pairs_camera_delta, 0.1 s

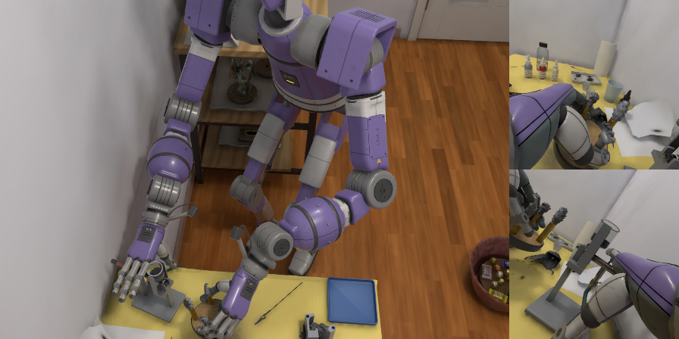R -256 271 1220, -10 93 35, -26 32 -91, 96, tips 47 -31 111, 26 149 89, 4 153 102, -18 145 97. L -112 318 1127, -76 48 45, -4 -71 70, 61, tips 15 -10 123, 20 -86 125, 4 -86 125, -13 -98 121. Base. Camera 1827, 0 -65 -76

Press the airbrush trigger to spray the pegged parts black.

R: position x=+0 y=+12 z=+21 rotation rx=+2.7 ry=-0.1 rz=+0.4 thumb thumb_x=+0 thumb_y=-1 thumb_z=+0 index index_x=+0 index_y=-6 index_z=+8 middle middle_x=+0 middle_y=+0 middle_z=+0 ring ring_x=+0 ring_y=+0 ring_z=+1 | L: position x=-1 y=+2 z=-1 rotation rx=+0.0 ry=-0.6 rz=-0.8 grip=-15 thumb thumb_x=+3 thumb_y=-36 thumb_z=-7 index index_x=+0 index_y=+22 index_z=-1 middle middle_x=+0 middle_y=+10 middle_z=-2 ring ring_x=+1 ring_y=+9 ring_z=+1 | base forward=+0 left=+0 turn_left=+0.0
